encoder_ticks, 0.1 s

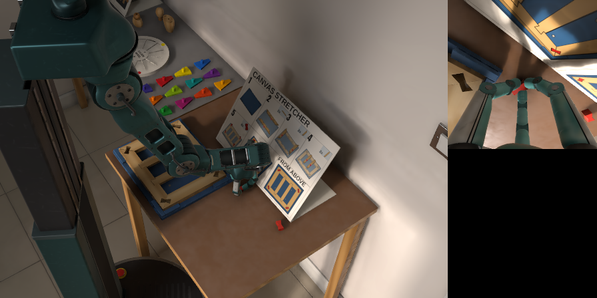R joints -20 16 56 38 -86 67, 384 183 18, 0 0 -100, 58 -81 0, 10, tips 0 -12 152, 11 6 152, -12 7 151. Torso joints 827. Base. Camera 244 -859 1457, 5 64 -76, 100 -8 0
1821,2233,2681,2484,1072,2805,10,0,-12,152,11,6,152,-12,7,151,827,0,0,2048

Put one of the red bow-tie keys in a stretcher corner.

1821,2221,2729,2482,1044,2828,0,0,-7,149,5,3,148,-6,3,149,827,0,0,2048
